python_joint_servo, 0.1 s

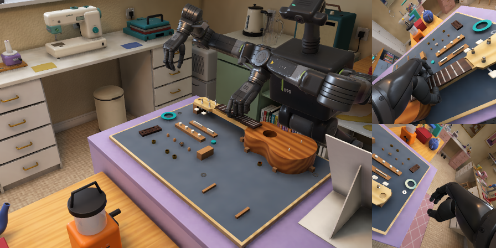R joints 125 81 -76 114 -91 92 -148, 423 -386 180, 0 0 -100, 100 0 0, 20, tips 15 29 125, 24 64 126, 6 64 125, -10 40 66, -21 39 60. L joints 118 14 -87 119 71 -95 104, 409 -41 79, 2 -4 -100, -100 1 -2, 23, tips 16 -21 107, 17 -72 108, 6 -45 63, -10 -43 56, -22 -42 51. Torso joints 165. Base. Camera 1246 668 686, -55 -66 -51, -77 64 -1
right.servo_j([2.178, 1.418, -1.335, 1.991, -1.593, 1.601, -2.577])
right.gripper.move(0.020)
right.move_thumb(0.015, 0.029, 0.125)
right.move_index(0.024, 0.064, 0.126)
right.move_middle(0.006, 0.064, 0.125)
right.move_ring(-0.010, 0.040, 0.066)
right.move_little(-0.021, 0.039, 0.060)
left.servo_j([2.061, 0.250, -1.524, 2.070, 1.240, -1.651, 1.810])
left.gripper.move(0.023)
left.move_thumb(0.016, -0.021, 0.107)
left.move_index(0.017, -0.072, 0.108)
left.move_middle(0.006, -0.045, 0.063)
left.move_ring(-0.010, -0.043, 0.056)
left.move_little(-0.022, -0.042, 0.051)
torso.move(0.165)
base.move(0.000, 0.000, 0.000)

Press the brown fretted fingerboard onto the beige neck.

right.move_little(-0.021, 0.039, 0.059)
left.servo_j([2.066, 0.245, -1.521, 2.073, 1.240, -1.663, 1.833])
left.gripper.move(0.008)
left.move_thumb(0.016, -0.034, 0.102)
left.move_index(0.019, -0.058, 0.102)
left.move_middle(0.006, -0.044, 0.063)
left.move_little(-0.021, -0.042, 0.051)
